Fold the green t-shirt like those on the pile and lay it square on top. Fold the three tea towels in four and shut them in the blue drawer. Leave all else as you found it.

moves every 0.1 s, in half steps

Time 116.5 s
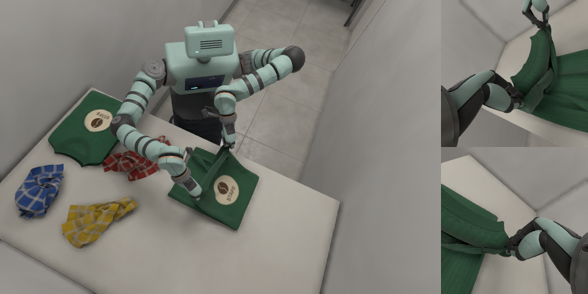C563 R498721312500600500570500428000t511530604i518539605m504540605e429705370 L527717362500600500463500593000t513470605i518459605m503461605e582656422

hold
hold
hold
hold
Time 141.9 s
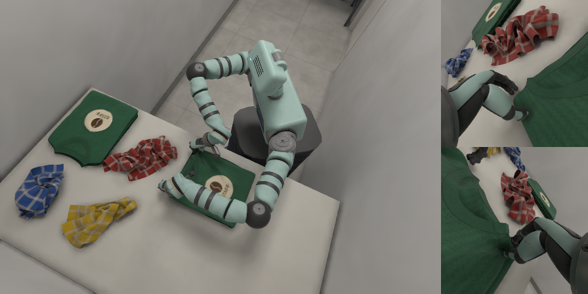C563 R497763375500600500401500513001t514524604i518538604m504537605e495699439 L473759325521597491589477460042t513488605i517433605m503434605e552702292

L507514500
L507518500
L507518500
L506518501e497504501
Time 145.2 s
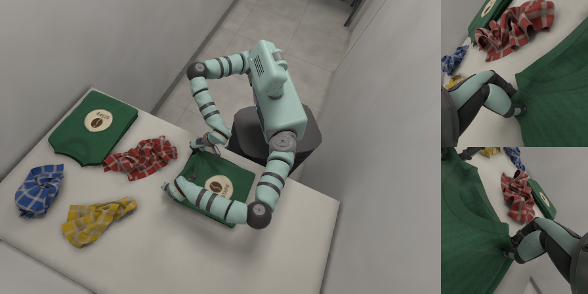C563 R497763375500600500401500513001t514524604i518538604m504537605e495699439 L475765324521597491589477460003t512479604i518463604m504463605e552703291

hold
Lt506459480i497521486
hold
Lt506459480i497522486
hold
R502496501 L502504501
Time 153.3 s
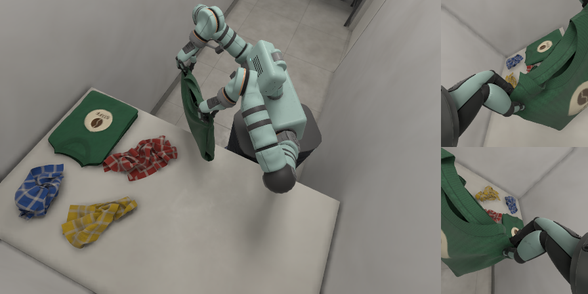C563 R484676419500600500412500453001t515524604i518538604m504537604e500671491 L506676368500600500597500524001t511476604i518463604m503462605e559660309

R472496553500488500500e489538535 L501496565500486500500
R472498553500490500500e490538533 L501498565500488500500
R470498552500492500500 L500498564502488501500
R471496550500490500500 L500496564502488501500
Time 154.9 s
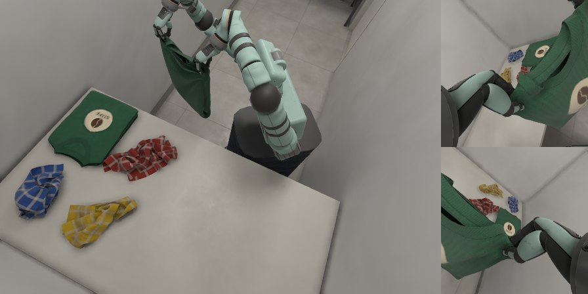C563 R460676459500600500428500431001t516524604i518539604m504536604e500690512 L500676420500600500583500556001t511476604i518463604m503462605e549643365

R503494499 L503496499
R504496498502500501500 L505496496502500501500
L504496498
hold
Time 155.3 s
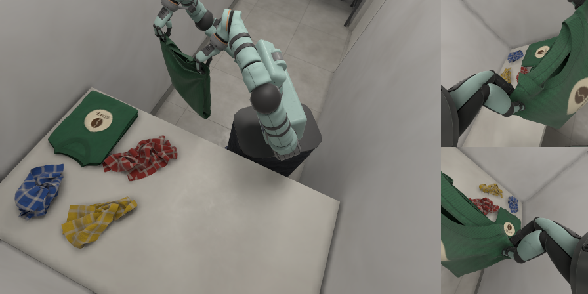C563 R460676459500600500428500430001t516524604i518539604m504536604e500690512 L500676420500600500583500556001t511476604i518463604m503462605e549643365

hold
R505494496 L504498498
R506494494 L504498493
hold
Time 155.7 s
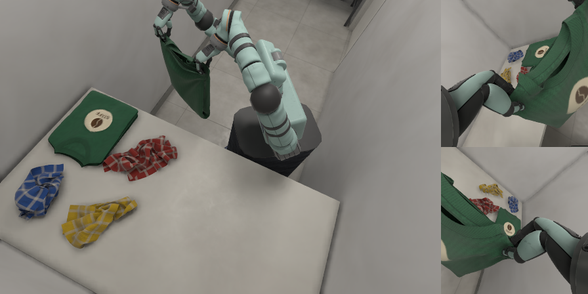C563 R460676458500600500428500431001t516524604i518539604m504536604e500690511 L500676420500600500583500556001t511476604i518463604m503462605e549643364

hold
hold
hold
hold
hold
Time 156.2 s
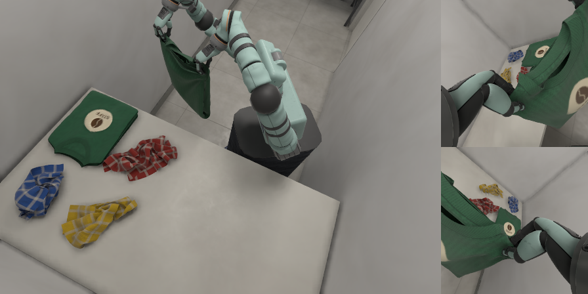C563 R460676458500600500428500431001t516524604i518539604m504536604e500690511 L500676420500600500583500556001t511476604i518463604m503462605e549643364

L504496498
hold
R504496498e509488508
Re525472521
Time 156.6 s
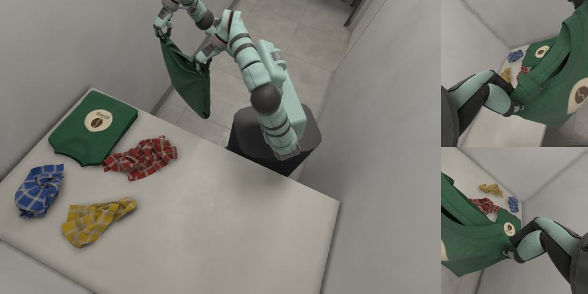C563 R460676458500600500428500430001t516524604i518539604m504536604e501688512 L500676420500600500583500556001t511476604i518463604m503462605e549643364

Re533466526
Re534462522
Re534462517
Re531466514
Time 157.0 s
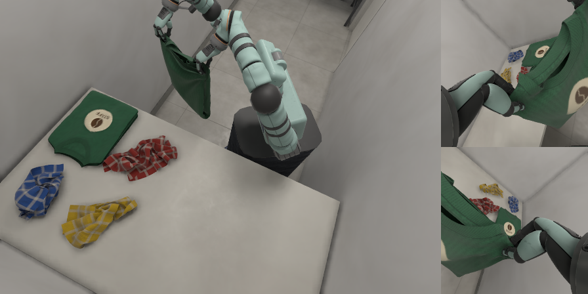C563 R460676458500600501428500430001t516524604i518539604m504536604e510680518 L500676420500600500583500556001t511476604i518463604m503462605e549643364

Re529468510
Re528468507
Re529468505
Re529468503
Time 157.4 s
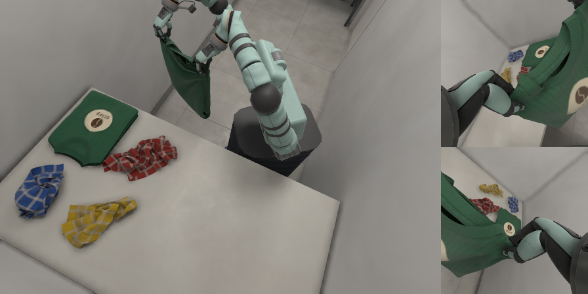C563 R460676458500600500428500430001t516524604i518539604m504536604e517673520 L500676420500600500583500556001t511476604i518463604m503462605e549643364

Re526470499
hold
hold
hold
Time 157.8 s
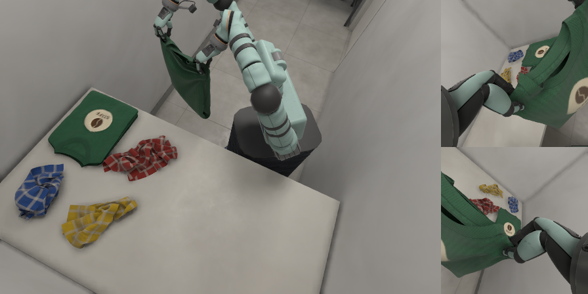C563 R460676458500600500428500430001t516524604i518539604m504536604e520669520 L500676420500600500583500556001t511476604i518463604m503462605e549643364

hold
hold
B504496502
B510490507
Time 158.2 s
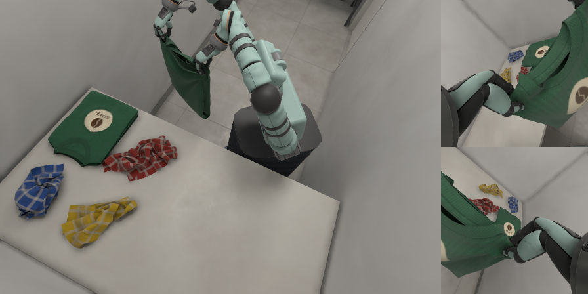C563 R460675458499600500428500430001t516524604i518539604m504536604e519669520 L500676420500600500583500556001t511476604i518463604m503462605e549643365

B518484512
B525477516
B531471520
B537466523
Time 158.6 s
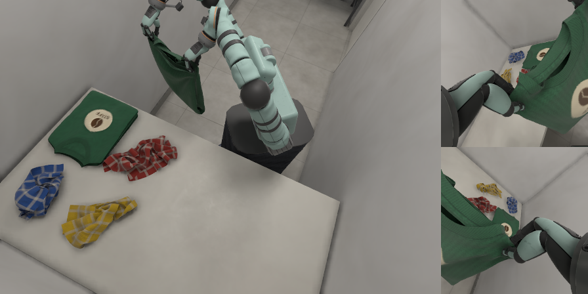C563 R446676458500600500432500427000t516524604i518539604m504536604e502669523 L488676422500600500580500560001t511476604i518463604m503462605e539643370

B541462526
B545458529
B548456531
B549455531
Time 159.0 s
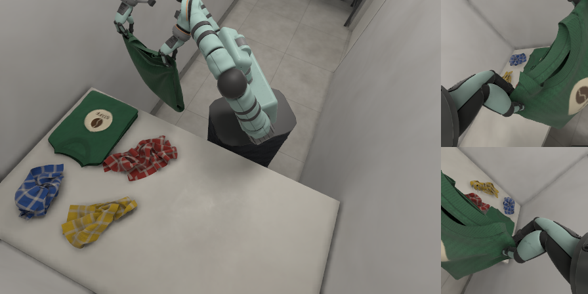C563 R420676459500600500438500421000t517524604i518539604m504536604e471669528 L465676426500600500574500567001t511476604i518463604m503462606e521643378

B549455531
B549456531
B547458530
B543460528
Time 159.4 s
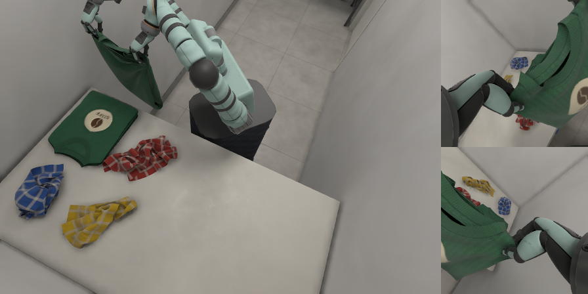C563 R392676456500600500446500416000t517524604i518539604m504536604e437669529 L440676427500600500568500573001t511476604i518463604m503462606e501643384

B539464525
B534469522
B528474518
B521480513
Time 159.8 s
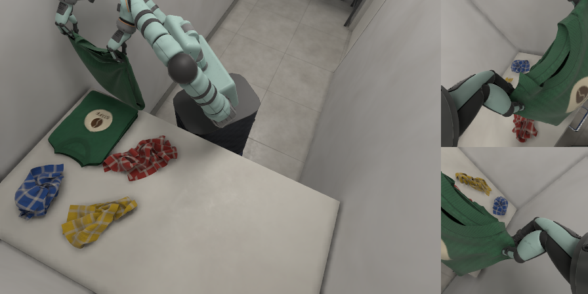C563 R372676452500600500452500412000t517524604i518539604m504536604e412669528 L421676427500600500563500578001t511476604i518463603m503462606e486643388

B514487509
B507494504
hold
hold
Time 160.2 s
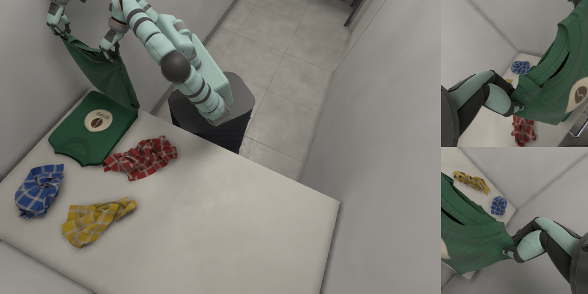C563 R367676451500600500453500412000t517524604i518539604m504536604e405669528 L417676426500600500561500579001t511476604i518463603m503462606e482643389

hold
hold
hold
hold
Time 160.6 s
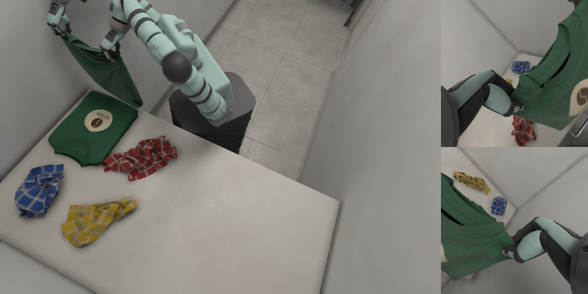C563 R367676451500600500453500412000t517524604i518539604m504536604e405669528 L417676426500600500561500579001t511476604i518463603m503462606e482643389

hold
hold
hold
hold
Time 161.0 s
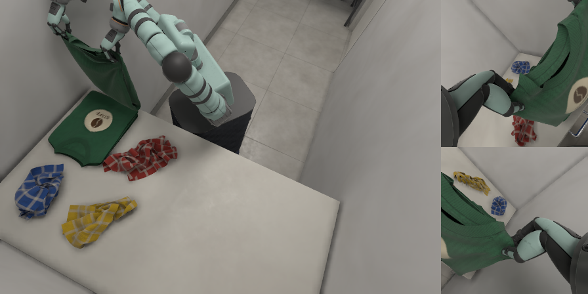C563 R368676451500600500453500412000t517524604i518539604m504536604e405669528 L418676426500600500561500579001t511476604i518463603m503462606e482643389

hold
hold
hold
hold
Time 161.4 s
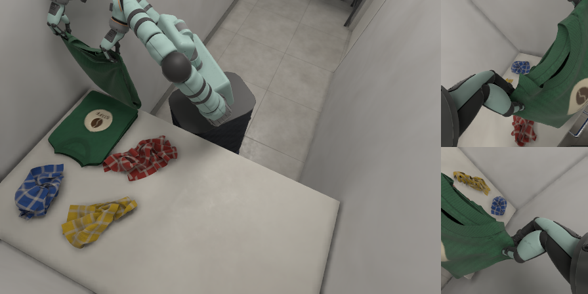C563 R367676451500600500453500412000t517524604i518539604m504536604e405669528 L417676426500600500561500579001t511476604i518463603m503462606e482643389

hold
hold
hold
hold
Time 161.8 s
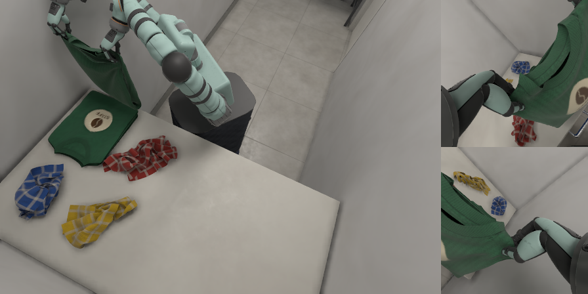C563 R368676451500600500453500412000t517524604i518539604m504536604e405669528 L418676426500600500561500579001t511476604i518463603m503462606e482643389

hold
hold
hold
R501510494500498500500 L502510497500496500500
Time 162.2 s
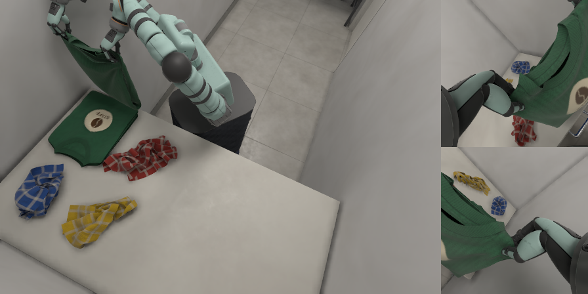C563 R368676450500600500453500411000t517524604i518539604m504536604e405669528 L418676426500600500561500579001t511476604i518463603m503462606e482643389

R498524487 L501524491500492500500
R493534480500496500500 L497534485500492500500
R491540472 L494540478500494500500
R489540466500496500500 L491538472500494500500
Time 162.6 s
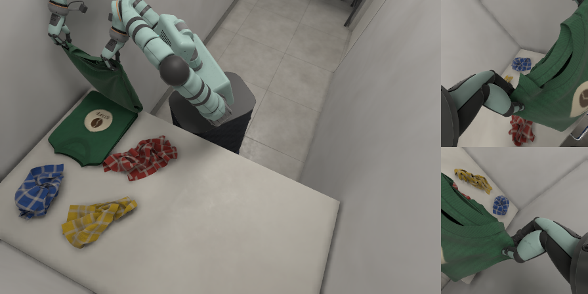C563 R365685446500600500456500410000t517524604i518539604m504535604e403671527 L416685423500600500557500582001t510476604i518463603m503462606e480644387

R487534462 L489536466
R488530461 L488532461500498500500
R488530461499498502500 L486530457500498500500
R486530460 L486530457
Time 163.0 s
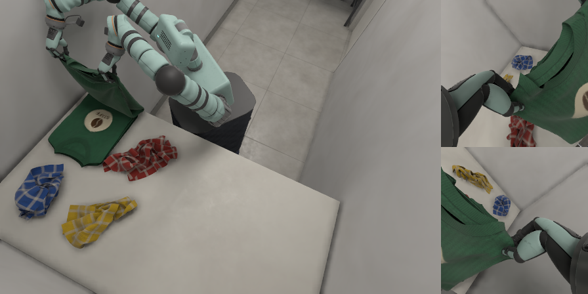C563 R361693437500600500457500410000t517524604i518539604m504535604e400673522 L412693414500600500555500583001t510476604i518464603m503462606e477647380

R486530460498498499500 L485530459500498500500e479526465
R487532462 L485532461500496500500e479528465
R486534464500498500500 L485536461499496502500
R487534462 L487536462
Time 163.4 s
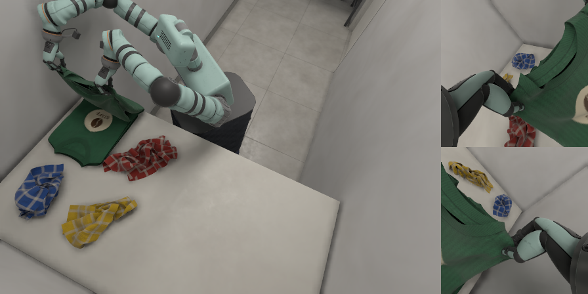C563 R357701429501600500459501409000t517524604i518539604m504535604e396675516 L408701405500600500553500585001t510476604i518464603m503462606e474652373

R487536462499498502500 L489536463500498500500
R487536462e486510464 L489536463500496500500
R489536463 L487536462
R488536465 L487536462500498500500
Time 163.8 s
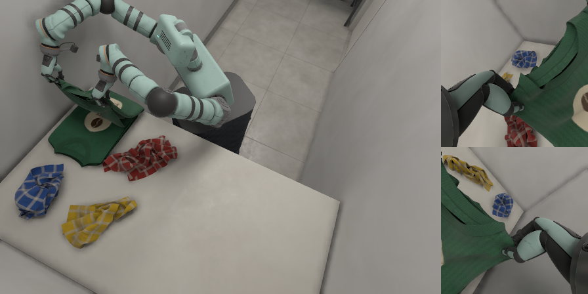C563 R354710420500600500459500409000t517524604i518539604m504535604e393677509 L404710397500600500552500586001t510476604i518464603m503462606e471657367

R488538465 L487538462500498500500
R488538465500498500500 L488538465500496500500
R489536463 L488538465
R487536462 L488536465499498502500i496521486
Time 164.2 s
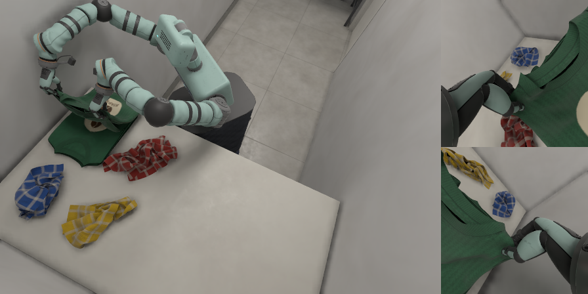C563 R350719412501600500460501408000t517524604i518539604m504535604e390681501 L401719390500600500550500587001t510476604i518464603m503462606e469663361

R488538465 L488536465
R488536465 L489538463500496500500
R488536465499498502500 L487538462
R488538465 L486538464500496500500
